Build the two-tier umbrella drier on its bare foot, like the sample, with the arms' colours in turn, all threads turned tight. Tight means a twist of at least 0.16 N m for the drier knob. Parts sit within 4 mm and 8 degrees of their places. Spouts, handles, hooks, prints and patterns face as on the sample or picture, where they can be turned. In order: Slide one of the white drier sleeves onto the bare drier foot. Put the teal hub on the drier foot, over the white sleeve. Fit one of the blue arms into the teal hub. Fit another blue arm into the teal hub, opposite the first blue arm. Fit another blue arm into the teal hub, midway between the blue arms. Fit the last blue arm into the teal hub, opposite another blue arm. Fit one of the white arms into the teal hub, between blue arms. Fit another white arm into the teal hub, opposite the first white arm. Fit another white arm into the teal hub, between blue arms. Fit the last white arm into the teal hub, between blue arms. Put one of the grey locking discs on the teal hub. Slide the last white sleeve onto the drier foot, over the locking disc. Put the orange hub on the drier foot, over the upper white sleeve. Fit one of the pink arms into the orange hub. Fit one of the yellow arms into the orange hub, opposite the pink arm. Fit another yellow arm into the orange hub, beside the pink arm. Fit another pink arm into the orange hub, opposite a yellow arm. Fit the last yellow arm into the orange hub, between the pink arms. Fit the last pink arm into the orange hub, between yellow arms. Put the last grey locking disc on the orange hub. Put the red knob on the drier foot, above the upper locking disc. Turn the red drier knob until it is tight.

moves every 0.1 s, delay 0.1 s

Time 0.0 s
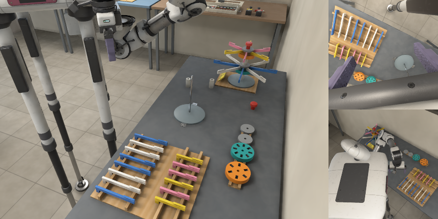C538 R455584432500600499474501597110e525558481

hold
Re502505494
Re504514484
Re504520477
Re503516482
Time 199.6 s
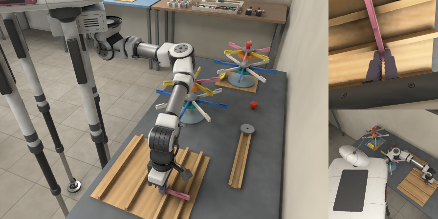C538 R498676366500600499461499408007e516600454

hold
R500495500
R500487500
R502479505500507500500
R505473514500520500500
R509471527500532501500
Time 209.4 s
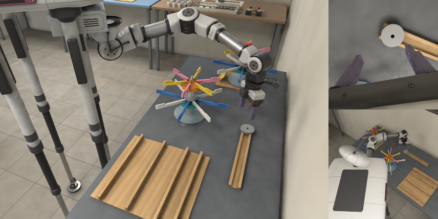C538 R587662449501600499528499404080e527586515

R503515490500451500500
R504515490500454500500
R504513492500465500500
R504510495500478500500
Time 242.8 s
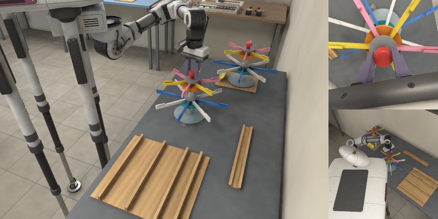C538 R529630475501600499427501569032e505587561

R500501501500559500500
R500501501500558500500e499498500
R500501500500558500500e501502500
R500501500500558500500e499498501
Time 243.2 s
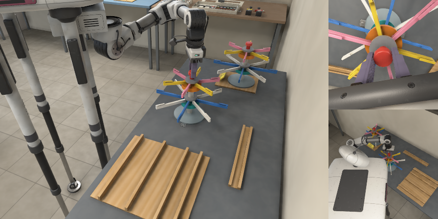C538 R529630475501600500499500600032e504587561

R500501500500556500500e500501500
R500501501500547500500
R500500501500535500500
R500500500500520500500
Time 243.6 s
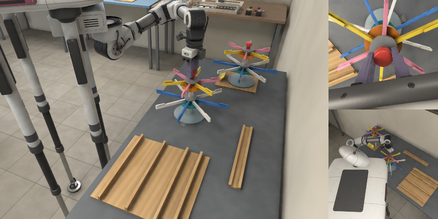C538 R529630475501600500565500576032e505587561

hold
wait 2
R500500501500500500512
hold
hold
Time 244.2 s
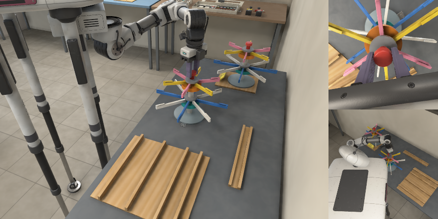C538 R529630475501600500573500568032e505589561

hold
hold
hold
R500500499500494500500
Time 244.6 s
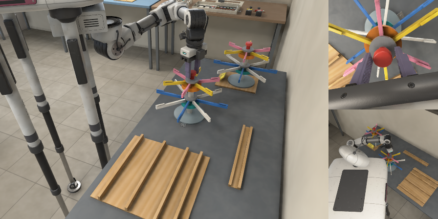C538 R529630475501600500573500568044e505589561

R500500499500483500500
R500500500500468500500
R500500500500455500500
R500500500500446500500e491477501
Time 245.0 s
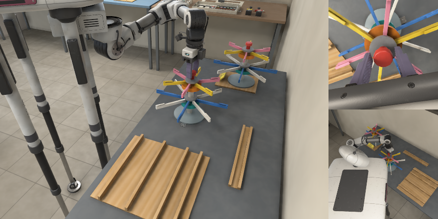C538 R529630475501600500549500587044e504587561

R500500500500443500500
R500500500500442500500
R500500500500442500500e494488501
R500500500500442500500e496492500
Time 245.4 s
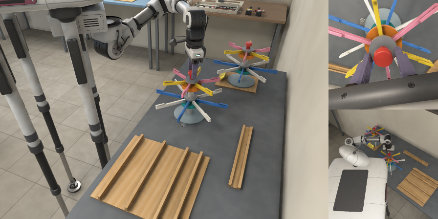C538 R529630475501600500473500596044e501577561

R500500500500442500500e500501501
R500500500500442500500e499498500
R500500500500442500500e501503501
R500500500500441499500e499498500
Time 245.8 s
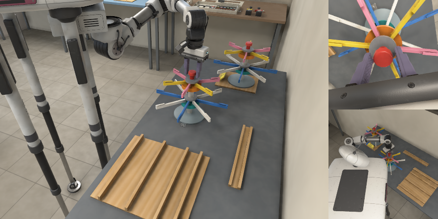C538 R529630475500600500412501548044e500576561

R500500500500441499500e501503501
R500500500500442500500e499498500
R500500500499442500500e500503501
R500500500500442500500e498497501
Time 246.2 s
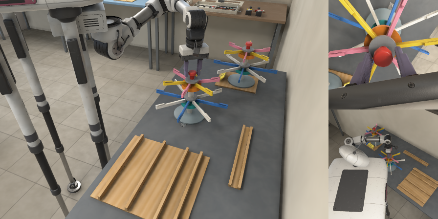C538 R529630475501600500405501470044e500576561

R500500500500442500500e501502500
R500500500500442500500e499497499
R500501500500442500500e501503500
R500500500500442500500e499497500
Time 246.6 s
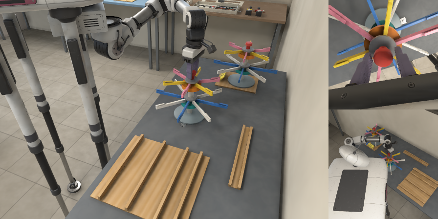C538 R529630475501600499456500410044e500576561

R500500500500442500500e501502500
R500500500500442500500e499497500
R500500500500442500500e501503500
R500500500500442500500e499497500
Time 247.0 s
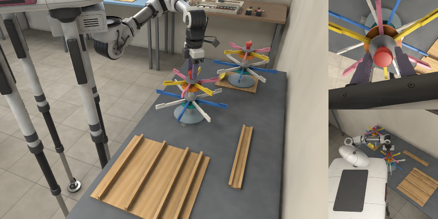C538 R529630475501600499534499406044e500576561

R500500500500442500500e501503500
R500500500500447500500e500500500
R500500500500458500500
R500500500500473500460
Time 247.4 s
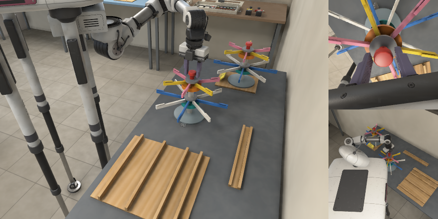C538 R529630475501600499589499455044e500576561

R500500500500488500460
R500500500500497500460
hold
R500500500500500500465
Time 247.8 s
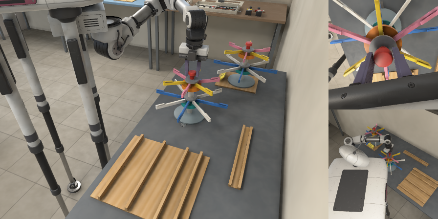C538 R529630475501600499595499470033e499573561

hold
R500500500500506500500
R500500500500517500500
R500500500500531500500e507516502
R500500500500545500500
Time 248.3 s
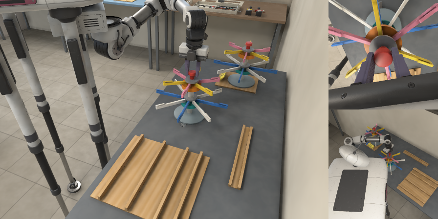C538 R529630475501600499592499461032e499574561

R500500500500554500500
R500500500500558500500
R500500500500558500500e510525499
R500500500500558500500e504512500
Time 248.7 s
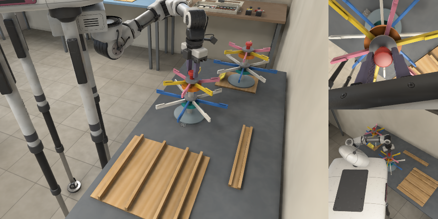C538 R529630475501600499547499411032e503583561

R500500500500558500500e502506500
R500500500500558500500e500500500
R500500501500558500500e500499499
R500500501500558500500
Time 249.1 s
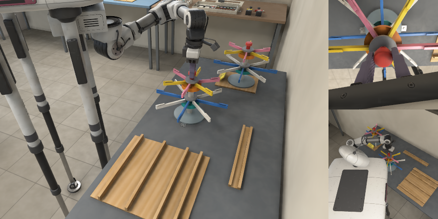C538 R529630475501600499469500405032e504587561

R500500501500558500500e499498500
R500500500500558500500
R500500500500558500500e499496500
R500500501500559500500e500500500
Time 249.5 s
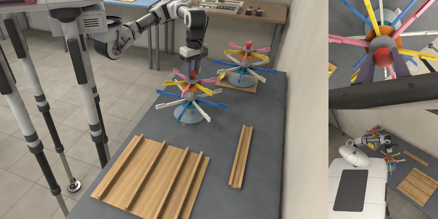C538 R529630475501600499410500456032e505587561

R500500501500559500500e499499501
R500500501500558500500e500501500
R500500501500558500500e499497500
R500500501500558500500e498496501
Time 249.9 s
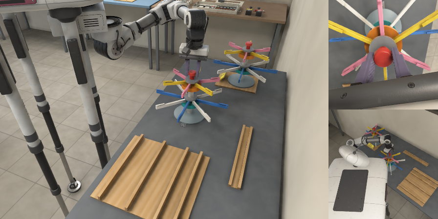C538 R529630475500600499406501535032e505587561

R500500501500558500500e500501500
R500500501500558500500e499498500
R500500501500558500500
R500500500500558500500e499498501
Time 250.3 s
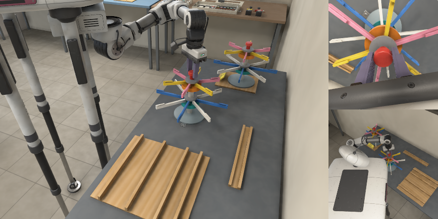C538 R529630475500600500460501592032e504587561

R500500500500558500500e500500500
R500500500500558500500e499498501
R500500501500553500500e499498500
R500500501500542500500
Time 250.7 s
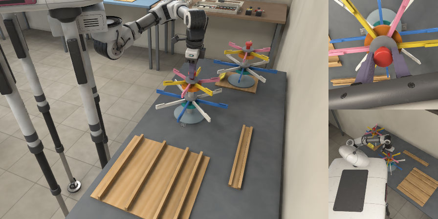C538 R529630475501600500538500593032e505587561

R500500500500527500500
R500500500500513500500
hold
hold
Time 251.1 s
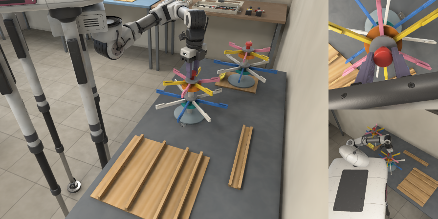C538 R529630475501600500572500569032e505588561

R500500500500500500511
hold
hold
hold
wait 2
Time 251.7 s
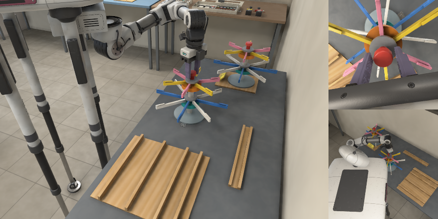C538 R529630475501600500573500569043e505588561

R500500500500498500500
R500500500500489500500
R500500500500476500500
R500500500500461500500
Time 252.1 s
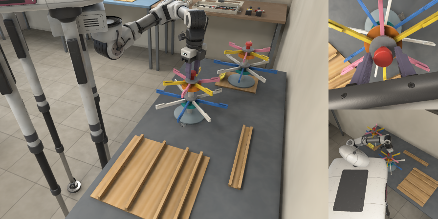C538 R529630475501600500566500575043e505587561

R500500500500450500500e491477501
R500500500500444500500
R500499501500442500500
R500500500500442500500e495491501
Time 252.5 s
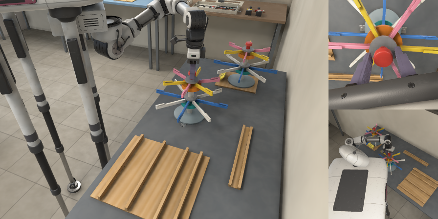C538 R529630475501600500503500600043e502579561

R500500500500442500500e497495500
R500500500500442500500e501503501
R500499500500441500500e498497501
R500500500500442499500e501504501
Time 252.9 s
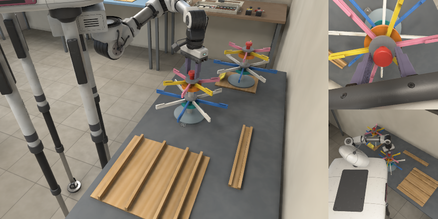C538 R529630475500600500430500571043e500576561

R500501500500442499500e499498500
R500500500500442500500e501503501
R500500500500442500500e499497500
R500500500500442500500e501504501
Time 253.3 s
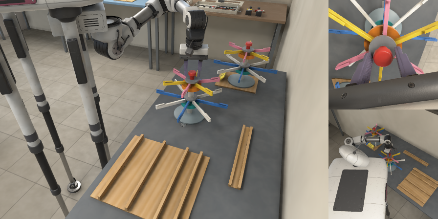C538 R529630475501600500400501499043e500576561

R500500500500442500500e499497500
R500500500499442500500e500503501
R500500500500442500500e499497500
R500500500500442500500e502504500
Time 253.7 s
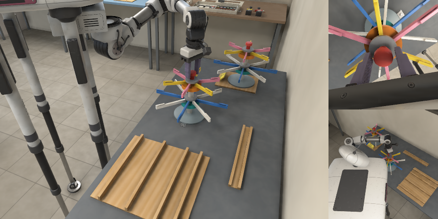C538 R529630475501600499431500427043e500576561

R501500500500441500500e499497499
R500500500500442500500e499499500
R500500500500442500500e498496499
R500500500500442500500e502505500
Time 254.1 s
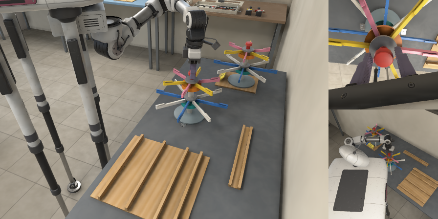C538 R529630475501600499505499400043e500576561

R500500500500442500500e500499499
R500500500500442500500e500499500
R500500500500443500500e499496499
R500500500500453500500
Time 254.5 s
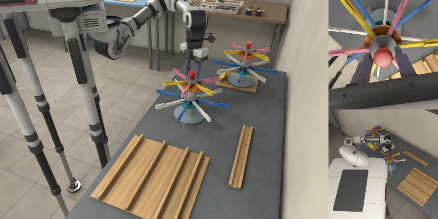C538 R529630475501600499575499434043e500576561

R500500500500465500460
R499500500500481500460e497493499
R499500500500493500460
R500500500500499500500
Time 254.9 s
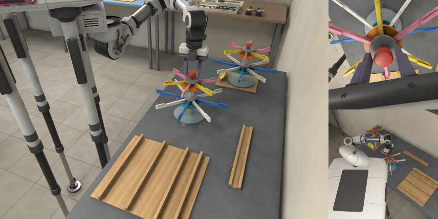C538 R529630475501600499596499470043e499572561

R501500500500500500464
hold
R500500500500502500500
R500500500500511500500
R500500500500524500500
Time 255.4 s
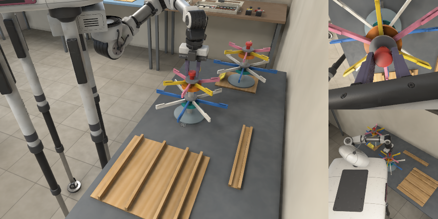C538 R529630475501600499595499470032e499573561

R500500500500539500500
R500500500500550500500e510524501
R500500500500556500500
R500500500500558500500
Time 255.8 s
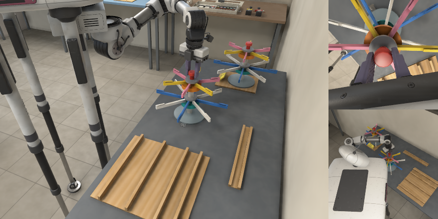C538 R529630475501600499571499430032e501579561

R500500500500558500500
R500500500500558500500e503508500
R500500500500558500500
R500500501500558500500e500499499
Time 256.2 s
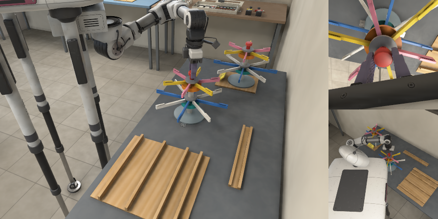C538 R529630475500600499499499400032e504586561

R500500501500558500500e500499499
R500500500500558500500e500499500
R500500500500559500500e500499500
R500500500500559500500
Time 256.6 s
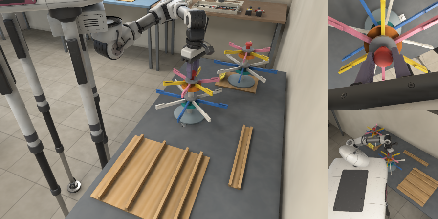C538 R529630475500600499427500431032e504587561

R500500501500558500500e499499501
R500500501500558500500e500501500
R500500500500558500500e498495501
R500500500500558500500e500500500
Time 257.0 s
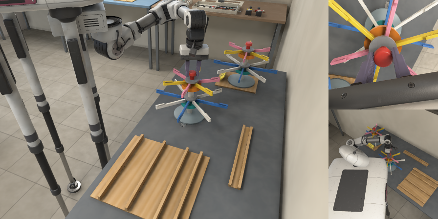C538 R529630475500600500400500505032e504587561

R500500500500558500500e500501501
R500500501500558500500e499500501
R500500501500558500500
R500500500500558500500e499498501
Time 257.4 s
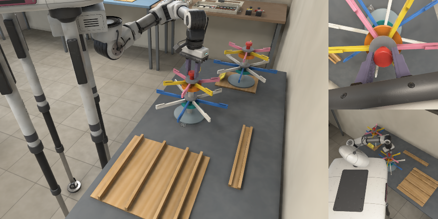C538 R529630475501600500434501575032e505587561

R500500500500559500500e500501501
R500500500500559500500e499498501
R500500500500560500500e500501501
R500500501500559500500
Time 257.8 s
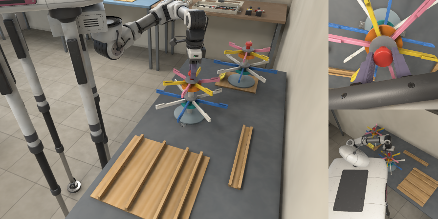C538 R529630475501600500507500600033e505587561

R499500501500550500500
R499500501500537500500
R500500500500521500500
R500500500500510500500
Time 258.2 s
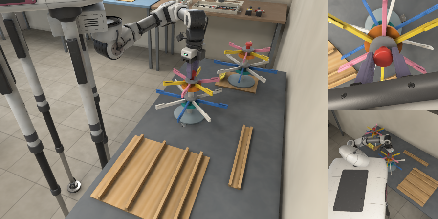C538 R529630475501600499566500575033e506591561

hold
hold
R500500500500502500524
hold
hold
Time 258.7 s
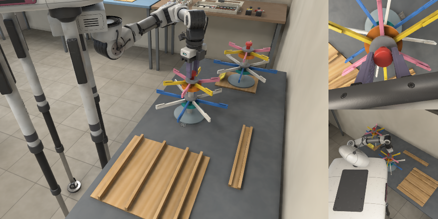C538 R529630475501600499571500571032e506591561

hold
hold
hold
R500499500
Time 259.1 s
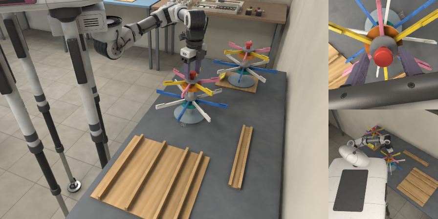C538 R529630475501600499572500570056e506592561

R500494500e498491499
R500487501e494480500
R497474501e490469500
R492464502e490471499
